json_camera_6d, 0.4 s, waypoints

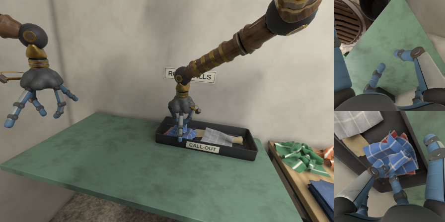R 75 73 908, 0 82 57, -100 -5 8, 0, tips 0 -12 183, 116 0 177, 0 8 183, -116 0 177. L -472 9 668, -6 93 36, -97 -13 19, 40, tips 0 30 179, 146 0 158, 0 -29 179, -146 0 157. Base. Camera 485, 6 -93 -36
{"right": {"position": [0.075, 0.073, 0.908], "rotation": [-0.092, 0.565, -0.820, -0.996, -0.048, 0.078], "gripper": 0.000, "thumb": [0.000, -0.012, 0.183], "index": [0.116, 0.000, 0.177], "middle": [0.000, 0.008, 0.183], "ring": [-0.116, 0.000, 0.177]}, "left": {"position": [-0.472, 0.009, 0.668], "rotation": [-0.224, 0.343, -0.912, -0.973, -0.135, 0.188], "gripper": 0.040, "thumb": [0.000, 0.030, 0.179], "index": [0.146, 0.000, 0.158], "middle": [0.000, -0.029, 0.179], "ring": [-0.146, 0.000, 0.157]}, "base": [0.000, 0.000, 0.000]}

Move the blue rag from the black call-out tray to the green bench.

{"right": {"position": [0.071, 0.051, 0.901], "rotation": [-0.092, 0.545, -0.833, -0.996, -0.051, 0.076], "gripper": 0.000, "thumb": [0.000, 0.007, 0.171], "index": [0.115, 0.000, 0.177], "middle": [0.000, -0.016, 0.170], "ring": [-0.116, 0.000, 0.177]}, "left": {"position": [-0.472, 0.009, 0.668], "rotation": [-0.224, 0.343, -0.912, -0.973, -0.135, 0.188], "gripper": 0.040, "thumb": [0.000, 0.029, 0.179], "index": [0.146, 0.000, 0.157], "middle": [0.000, -0.029, 0.179], "ring": [-0.146, 0.000, 0.157]}, "base": [0.000, 0.000, 0.000]}
